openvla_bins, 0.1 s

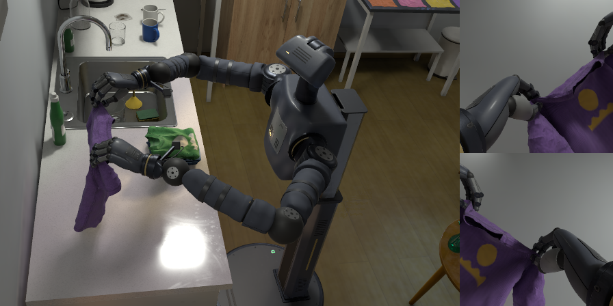R -394 -145 1614, -70 71 2, -41 -39 -83, 0, tips 17 44 122, 22 59 125, 4 58 124, -12 53 122, -28 55 109. L -349 13 1445, -83 26 50, 50 73 46, 0, tips 17 -44 122, 21 -58 125, 4 -56 124, -13 -52 121, -28 -54 109. Base. Camera 1434, 11 -74 -66

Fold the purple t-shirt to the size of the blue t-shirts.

126 129 128 128 128 128 0 128 128 128 128 128 128 128 128 128 128 128 128 128 128 128 126 129 128 128 128 128 0 128 128 128 128 128 128 128 128 128 128 128 128 128 128 128 128 128 128
